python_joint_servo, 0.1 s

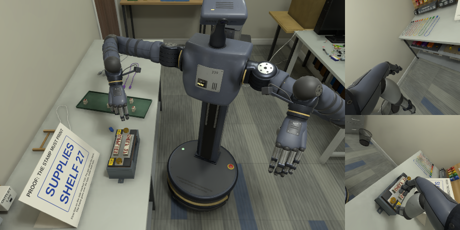R joints 103 89 -92 130 95 -62 4, 407 -289 1002, -1 -1 -100, 78 62 -2, 33, tips 15 23 124, 24 71 125, 6 71 125, -10 40 66, -21 39 59. L joints 72 73 -36 121 78 -98 40, 461 339 1114, 0 0 -100, -100 0 0, 96, tips 15 12 123, 21 -106 124, 4 -106 125, -12 -107 122, -28 -104 102. Torso joints 649. Base. Camera 998 241 1690, -66 -32 -67, -44 90 0
right.servo_j([1.791, 1.552, -1.608, 2.275, 1.655, -1.079, 0.067])
right.gripper.move(0.033)
right.move_thumb(0.015, 0.023, 0.124)
right.move_index(0.024, 0.071, 0.125)
right.move_middle(0.006, 0.071, 0.125)
right.move_ring(-0.010, 0.040, 0.066)
right.move_little(-0.021, 0.039, 0.059)
left.servo_j([1.252, 1.266, -0.620, 2.105, 1.360, -1.704, 0.697])
left.gripper.move(0.096)
left.move_thumb(0.015, 0.012, 0.123)
left.move_index(0.021, -0.106, 0.124)
left.move_middle(0.004, -0.106, 0.125)
left.move_ring(-0.012, -0.107, 0.122)
left.move_little(-0.028, -0.104, 0.102)
torso.move(0.649)
base.move(0.000, 0.000, 0.000)

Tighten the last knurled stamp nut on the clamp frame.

right.servo_j([1.862, 1.653, -1.506, 2.361, 1.773, -1.210, 0.070])
left.servo_j([1.252, 1.266, -0.619, 2.106, 1.360, -1.705, 0.698])
